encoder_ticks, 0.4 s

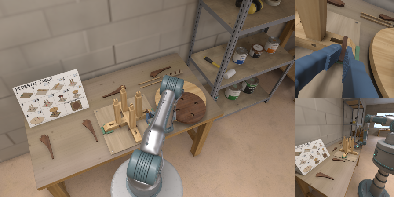R joints 45 74 112 138 62 -5, 526 -288 801, 84 -1 -54, -1 -100 1, 9. Torso joints 314. Base. Camera -342 190 2247, 55 -29 -79, -44 -90 2
2558,2891,3321,3621,2751,1986,9,314,0,0,2048

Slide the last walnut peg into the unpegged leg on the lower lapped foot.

2563,2879,3358,3626,2770,1967,7,314,0,0,2048
